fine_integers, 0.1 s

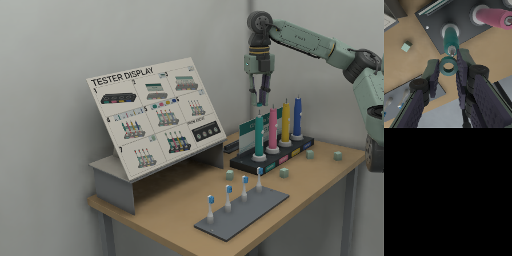R 659 -47 1094, -1 1 -100, -50 -87 0, 20. Base. Camera -83 1053 1442, 66 -69 -31, -73 -68 -4
65946,-4678,109408,-30305,8095,109,1988,0,0,0

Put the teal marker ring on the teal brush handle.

66337,-5396,108715,-30349,8102,11,0,5,-4,0
